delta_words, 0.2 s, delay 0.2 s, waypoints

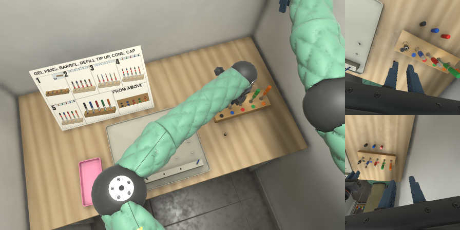R 383 655 656, 19 95 -24, 78 0 63, 30. L 217 893 405, 0 100 0, 87 0 49, 20. Base. Camera 1068, 0 93 37, 100 0 0

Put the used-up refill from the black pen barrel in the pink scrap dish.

R away 1 L left 12 up 1 away 27 cw 11 B500499500
